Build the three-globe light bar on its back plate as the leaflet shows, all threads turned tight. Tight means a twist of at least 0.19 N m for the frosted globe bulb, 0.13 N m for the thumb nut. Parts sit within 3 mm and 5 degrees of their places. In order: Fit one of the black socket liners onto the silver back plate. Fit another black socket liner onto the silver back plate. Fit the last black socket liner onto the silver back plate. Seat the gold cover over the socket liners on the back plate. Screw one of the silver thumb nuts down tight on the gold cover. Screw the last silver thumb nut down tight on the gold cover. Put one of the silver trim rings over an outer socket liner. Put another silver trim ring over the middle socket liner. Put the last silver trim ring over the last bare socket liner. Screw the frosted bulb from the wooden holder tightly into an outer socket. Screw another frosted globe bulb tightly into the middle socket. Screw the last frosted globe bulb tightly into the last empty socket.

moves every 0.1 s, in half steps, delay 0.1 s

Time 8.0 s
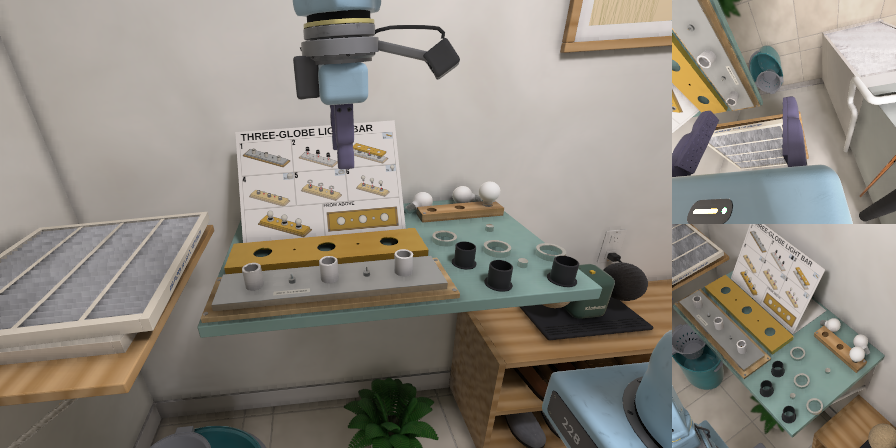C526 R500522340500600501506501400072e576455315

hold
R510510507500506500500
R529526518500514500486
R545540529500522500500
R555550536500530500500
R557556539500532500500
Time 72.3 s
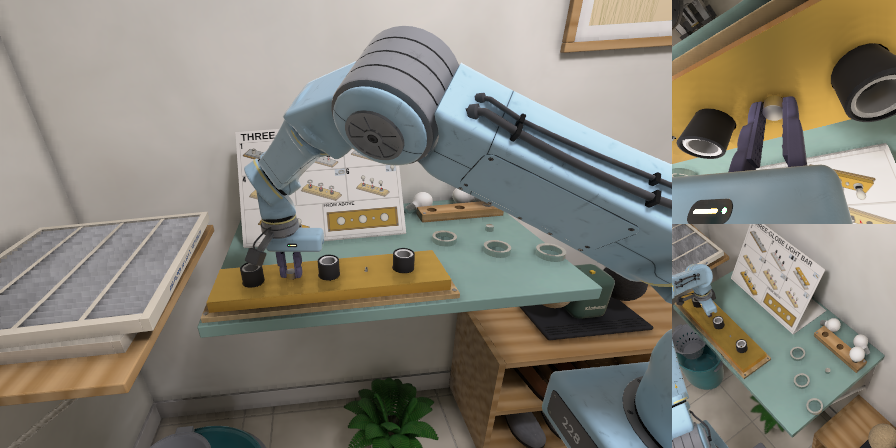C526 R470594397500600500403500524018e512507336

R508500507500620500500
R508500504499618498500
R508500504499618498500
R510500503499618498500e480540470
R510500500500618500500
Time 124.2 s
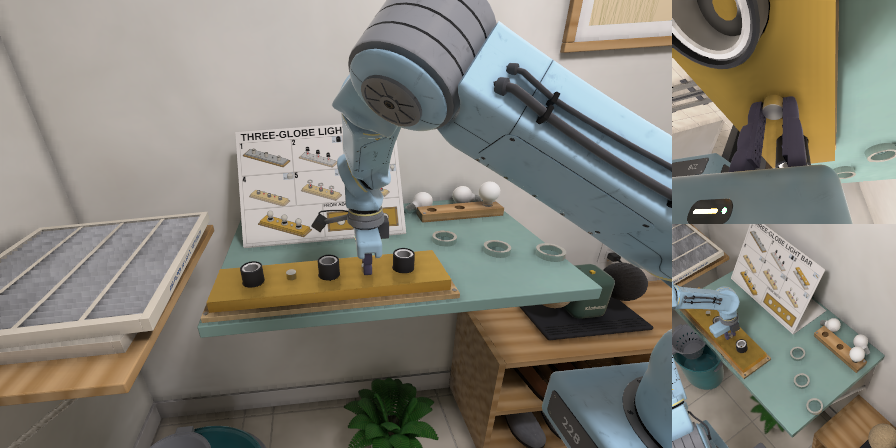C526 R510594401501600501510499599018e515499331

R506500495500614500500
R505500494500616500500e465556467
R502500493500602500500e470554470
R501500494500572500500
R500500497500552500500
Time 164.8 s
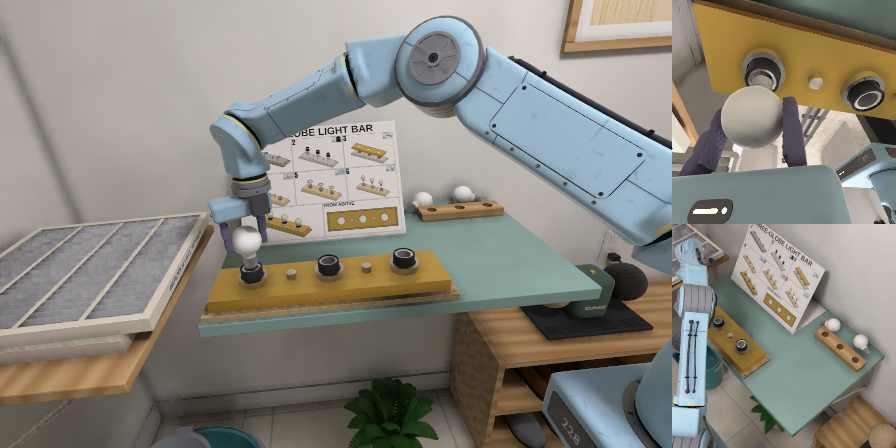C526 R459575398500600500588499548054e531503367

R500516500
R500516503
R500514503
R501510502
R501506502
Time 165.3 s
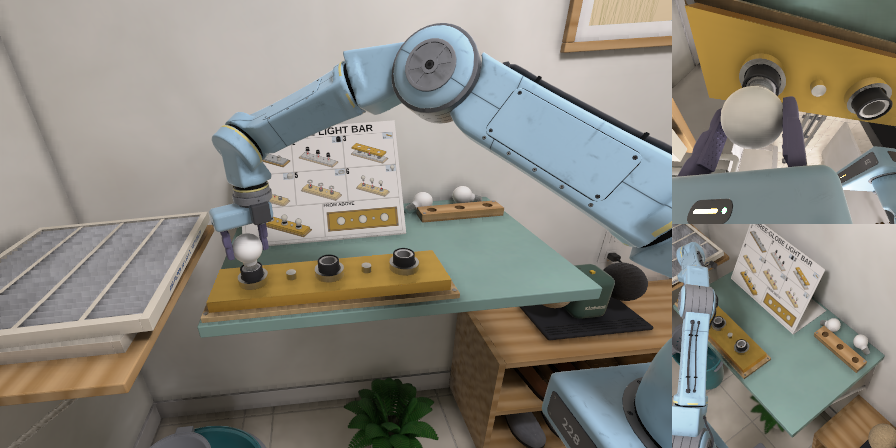C526 R459579398500600500588500548054e530504368

hold
hold
R505502494500542500500
R508502484500582500500
R504502479502598499500
R501502479502600499500
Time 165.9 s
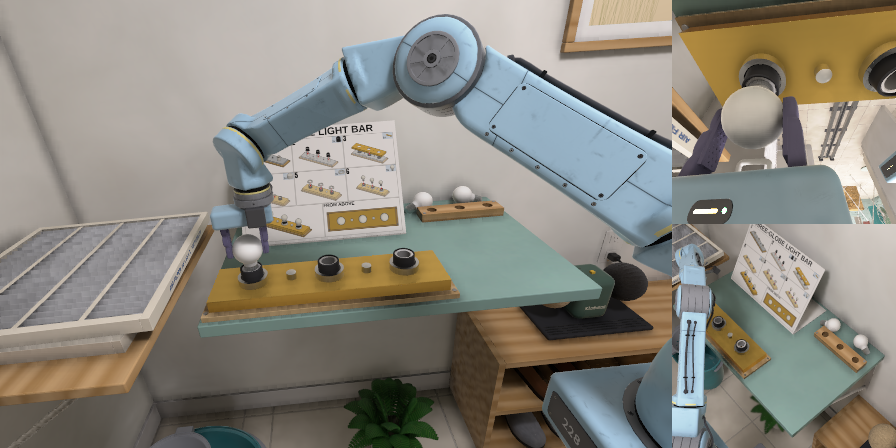C526 R460579395500600500600500501054e530501364

R499502478502602499500
R494502479500602497500
R488502481499602498500
R485502484499604498500
R482502486499606498500
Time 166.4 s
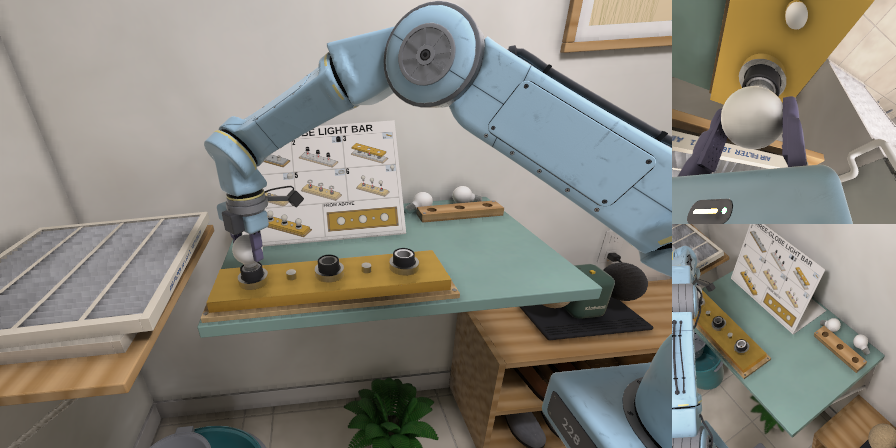C526 R457579390500600500558500418054e526499356

R480502490499610498500
R478502494499610498500
R477502500499612498500
R476502505499612498500
R477502510499610498500
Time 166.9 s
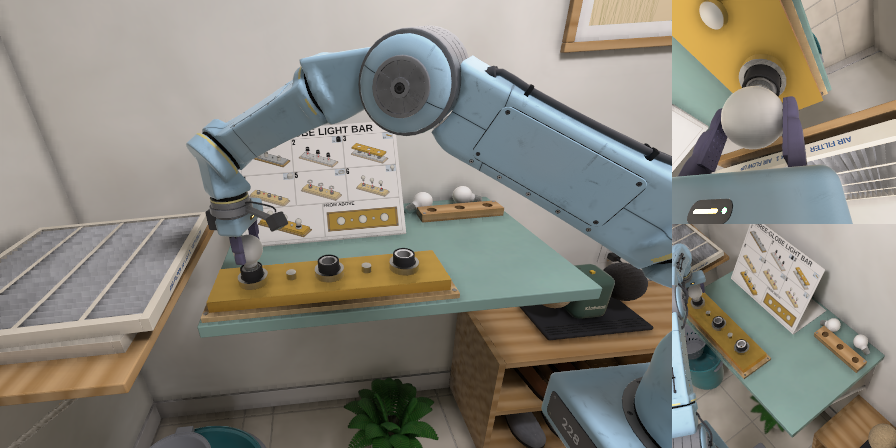C526 R450579389500600500458500409054e518505349

R481502515497610500500
R483502518498610501500
R489502521500610500500
R493502523500612500500
R497502525500610500500
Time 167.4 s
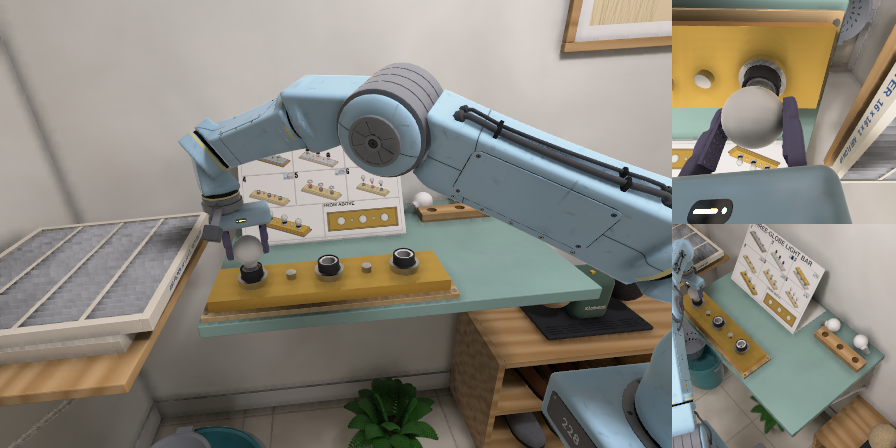C526 R446579394500600500402500481054e513513348

R501502524500612500500
R508502524500612500500
R511502522500610500500
R516502518500610500500
R518502514500610500500
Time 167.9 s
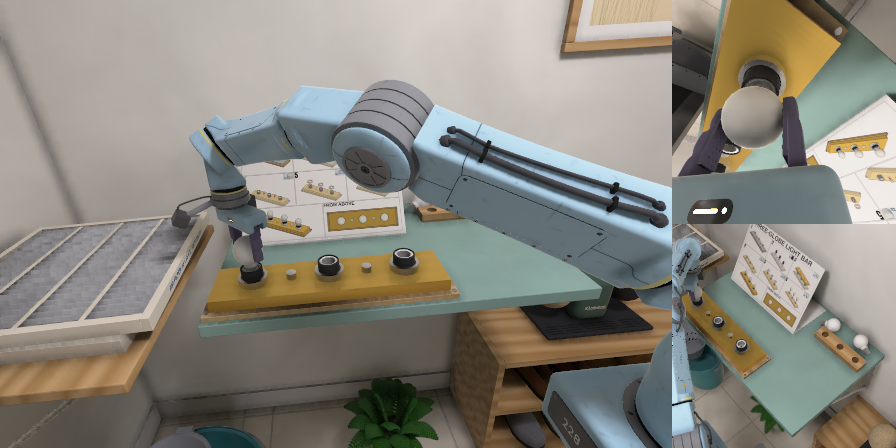C526 R449580401500600500443500582054e511518348

R522502509499610498500
R524502505499610498500
R523502500499612498500
R524502495499612498500
R522502489498612501500
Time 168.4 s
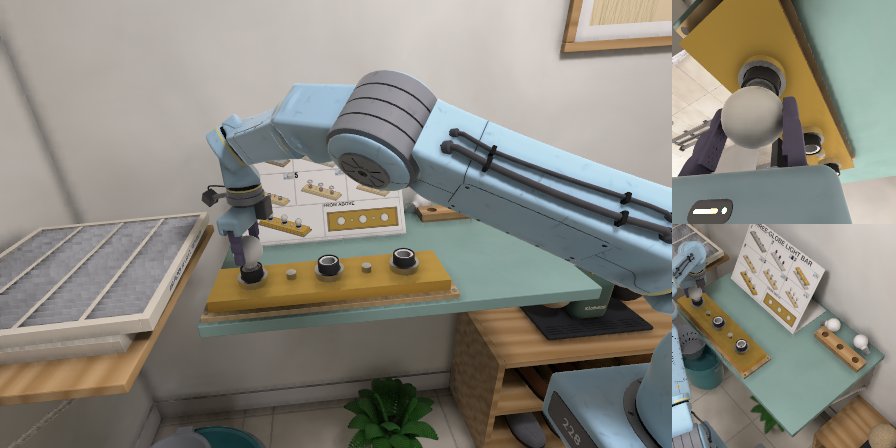C526 R455580402500600501534499594054e510515342

R519502485498612501500
R514502485497596500500
R506502491498554501500
R502502499498518501500
hold
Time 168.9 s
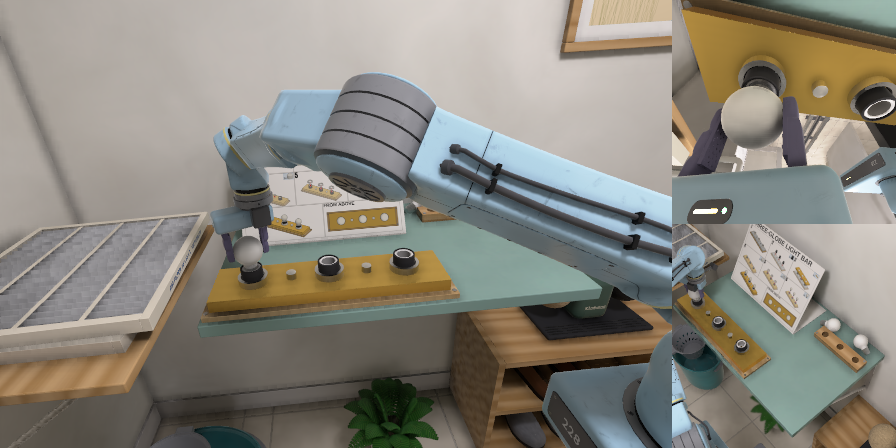C526 R459580398500600501590499544054e507515333

hold
R500500500500500500500
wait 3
R500500500500500500510
R500500500500500500509
hold
hold
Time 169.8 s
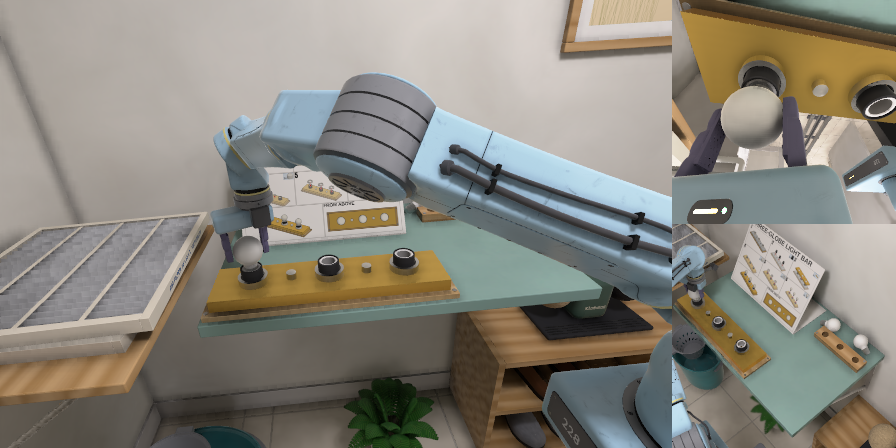C526 R459580398501600501590499543061e507515333

R498500501500492500500
R494502512500454500500
R487502520498412501500
R481502522498392501500
R476500515501386502500
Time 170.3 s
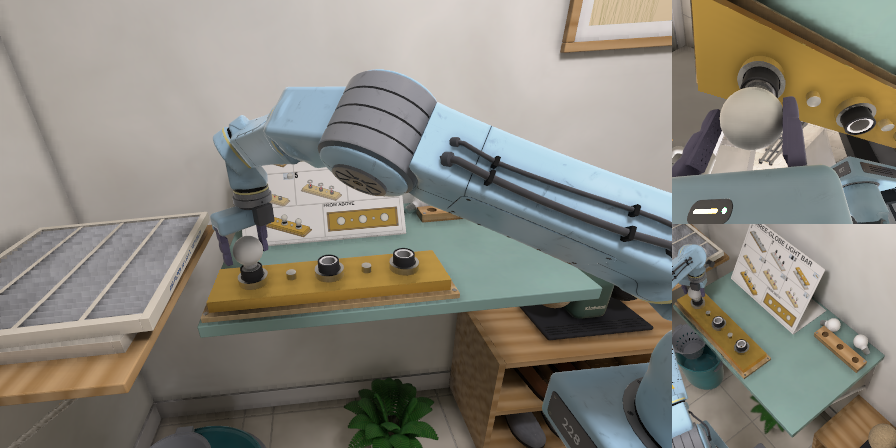C526 R458580400500600500570500571063e509515337

R472500509501386502500
R471500502500388500500
R472500496500388500500
R473500488500388500500
R475500484500388500500
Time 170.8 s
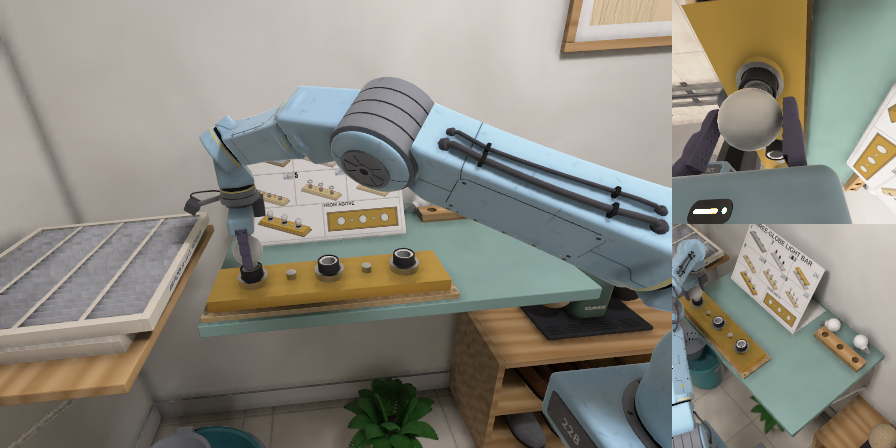C526 R450580402500600500460500592063e511518349

R479502479500388500500
R485502476500388500500
R491500472500388500500
R498498471498390501500
R503498470498388501500
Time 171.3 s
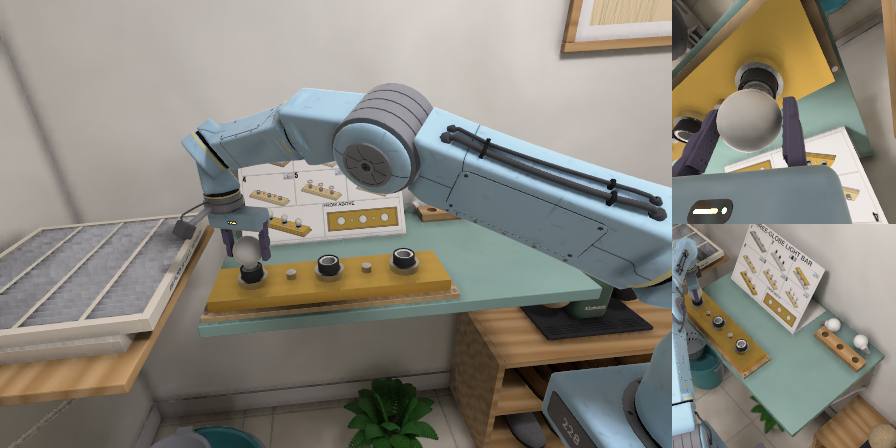C526 R446580397500600500402500520063e512518349

R509500473501388502500
R515502474501384502500
R520500477500384500500
R522500483500388500500
R526500488500390500500
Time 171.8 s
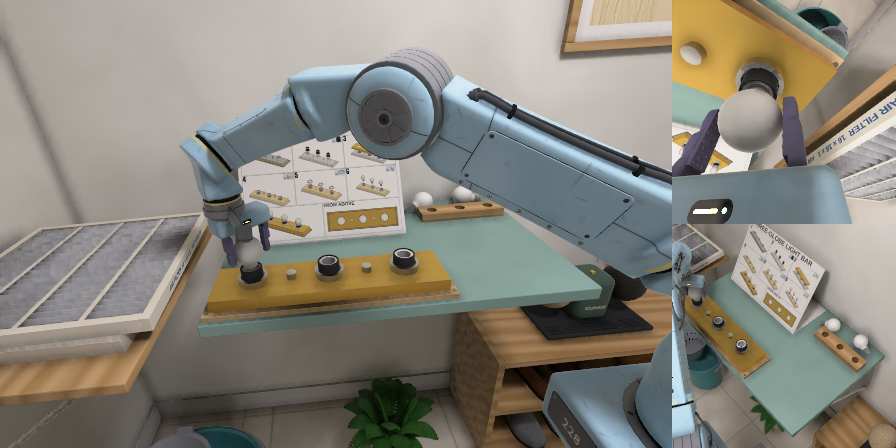C526 R448580389500600499437500422063e516508349

R529500495500388500500
R528500501501388502500
R528500507501390502500
R527498512500394500500
R522500516500396500500
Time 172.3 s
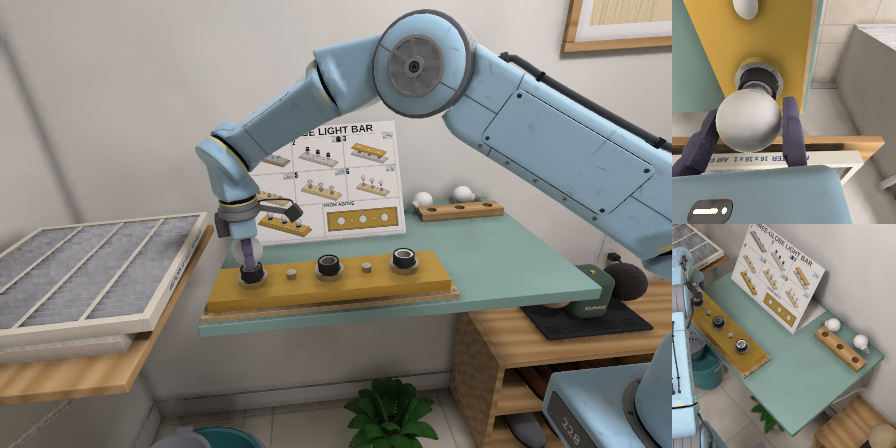C526 R456580388500600500537500407063e524500354

R517500520500398500500
R514500522500400500500
R509502526500402500500
R505502526498402501500
R499500526498402501500
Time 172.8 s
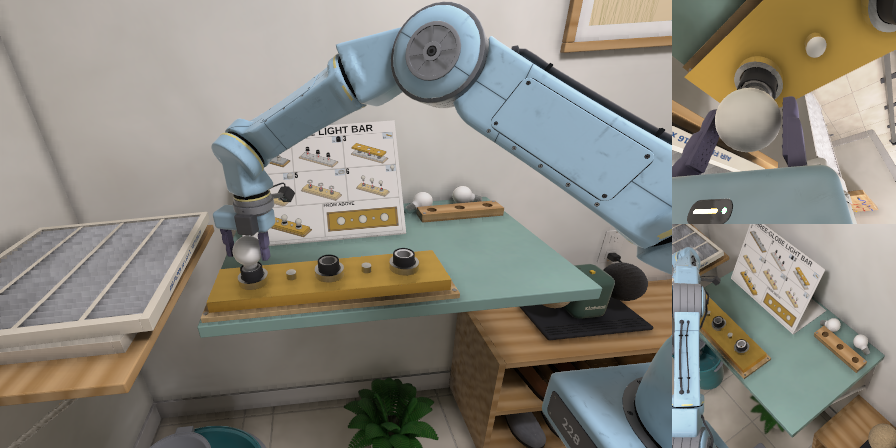C526 R460580394500600501599500488063e530501364

R495500524500404500500e509524536
R492500513500438500500e506522528
R494500505500476500460
R497500500500494500460
R499500498500500500460
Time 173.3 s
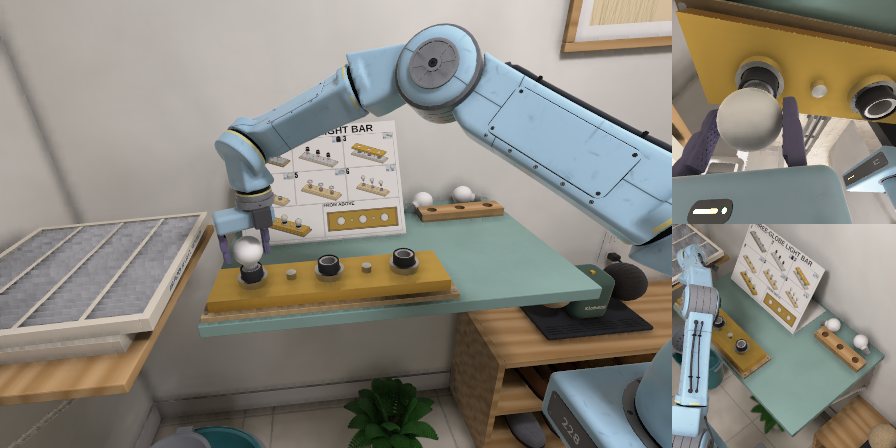C526 R459580398500600500590500543062e532505370

R500500500500502500490
R500500500500504500490
R504500495500532500490
R506502485500570500500
R504502479500590500500
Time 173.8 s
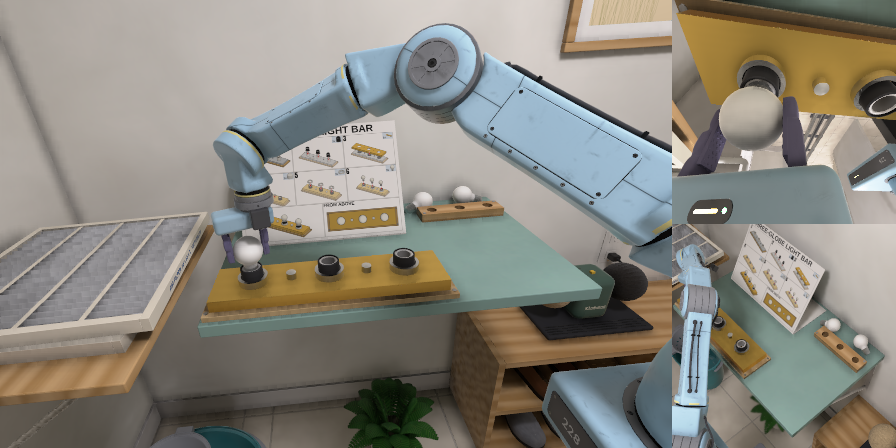C526 R459580397500600500596500527054e531503368

R501502479500596500500
R497502477500600500500
R493502478500602500500
R490500480499604498500
R485502484499606498500
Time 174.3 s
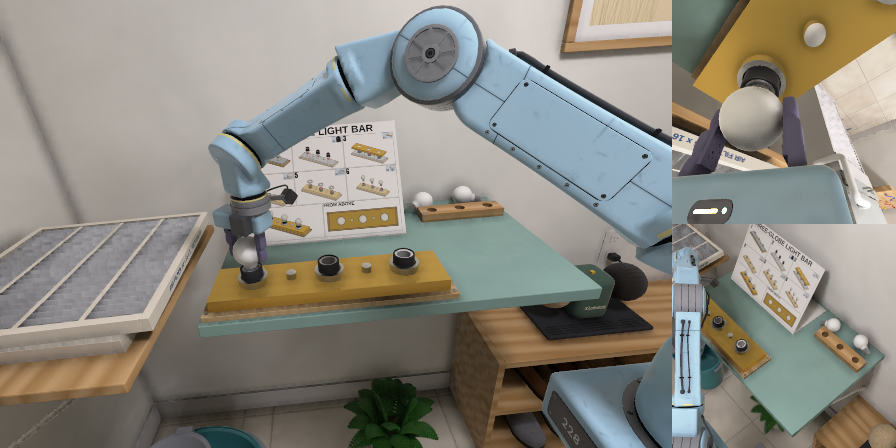C526 R459581391500600500585500448054e529500361

R482502486499606498500
R480502490499608498500
R478502494499612498500
R477502500499614498500
R476502505499616498500
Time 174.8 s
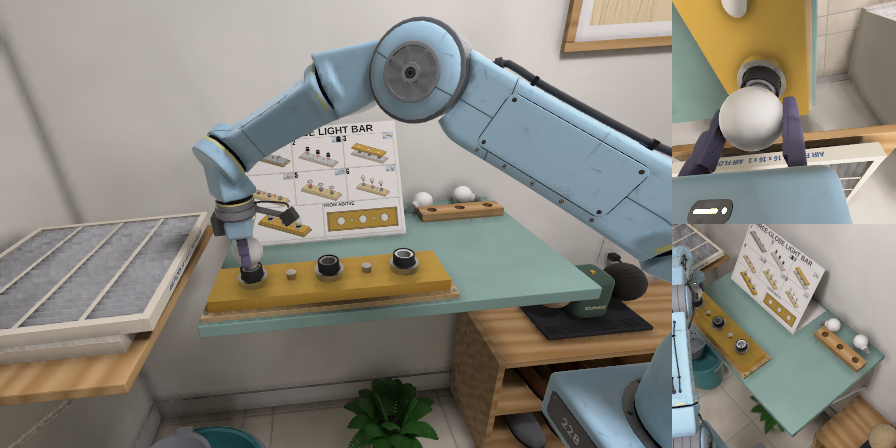C526 R452581388500600500490500401054e520504352

R477502510499614498500
R481502515499618498500
R485500519500618500500
R490500523500616500500
R494500525500616500500
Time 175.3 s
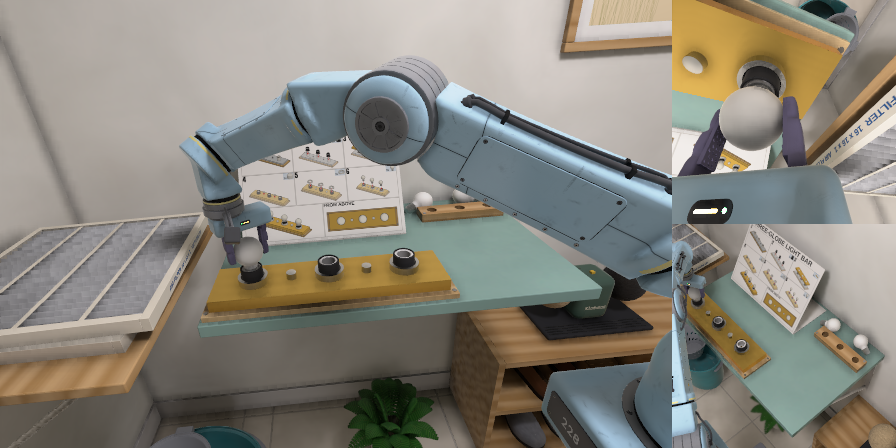C526 R447581393500600500407500463054e514514350

R500500523500614500500
R505500524500612500500
R510500523500612500500
R515502519499612498500
R516500515499610498500
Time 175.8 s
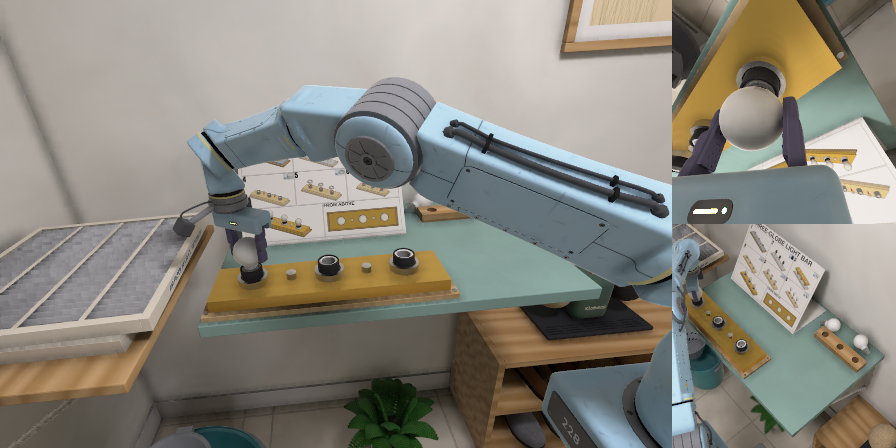C526 R448581399499600500417500556054e512517350

R521500511499612498500
R523500507499614498500e501486484
R524500502499614498500
R525500496499612498500
R523500490497612500500
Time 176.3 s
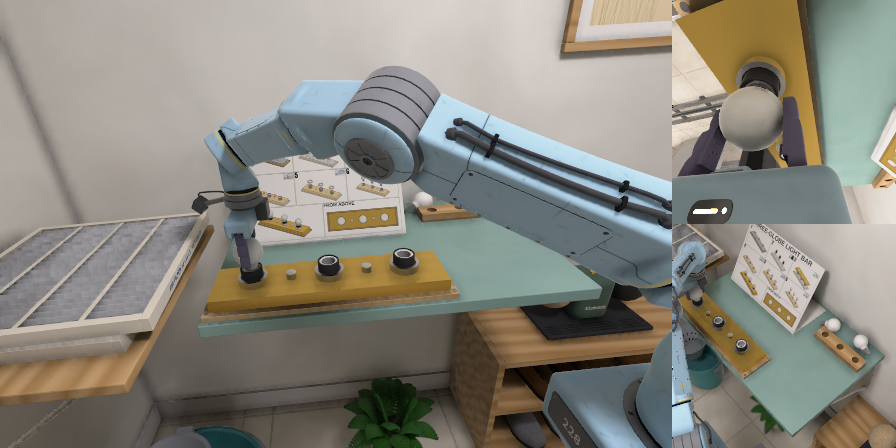C526 R454581402499600501508499600054e511514345

R517500490497596500500
R511500492497568500500
R507500492498550501500
R505500494498546501500
R504500495498534501500
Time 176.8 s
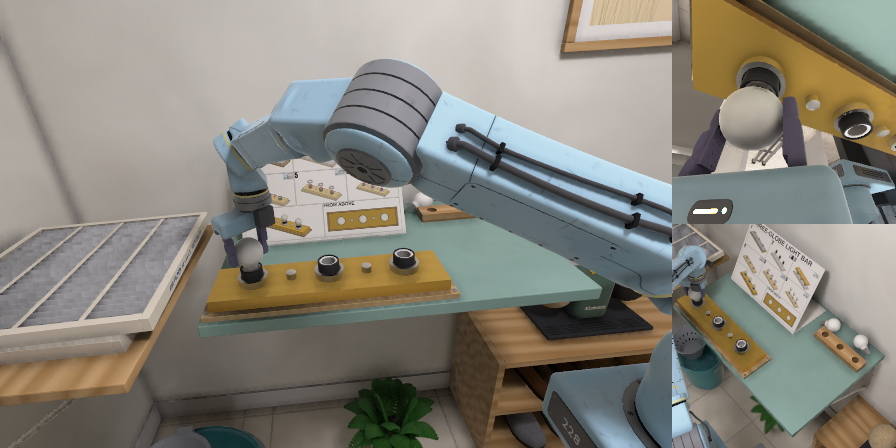C526 R458581399500600501576499565054e509513337

R500500497498518501500
R500500500
hold
R498500501498500501512
hold
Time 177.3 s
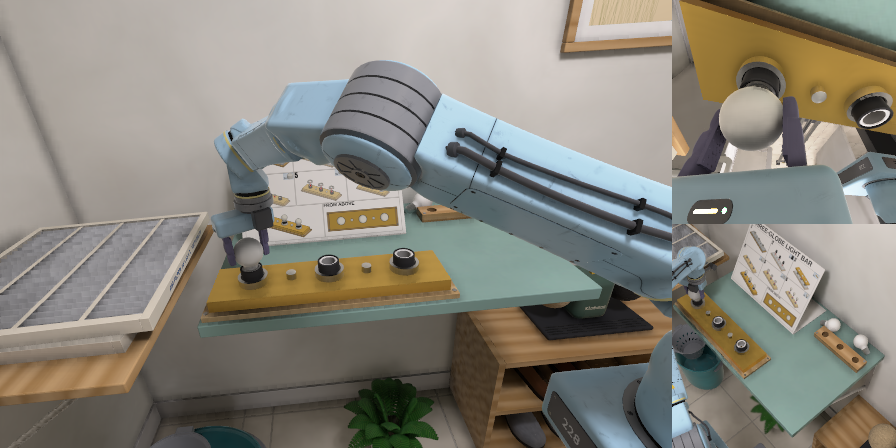C526 R459581398501600501585499552054e509513335

hold
hold
hold
hold
R504500502
R505494504
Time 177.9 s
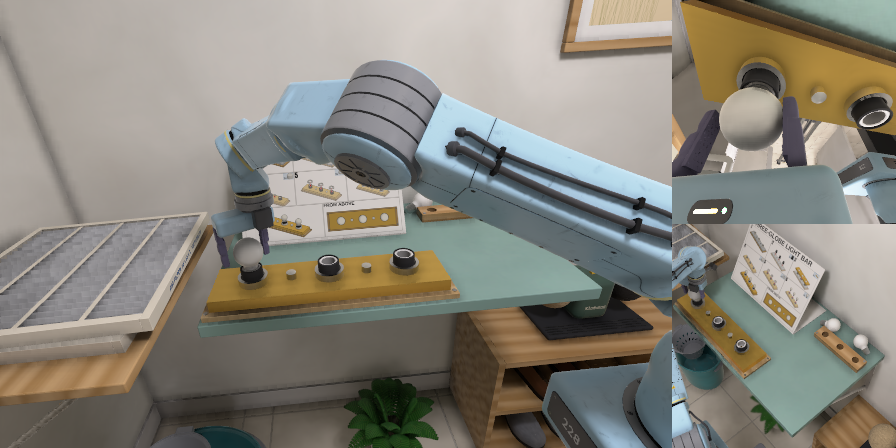C526 R459581399500600500585500552066e509513336

R505468504
R504440505502496499496
R513424518504476499500
R527424535507456500500
R544442552509446498500
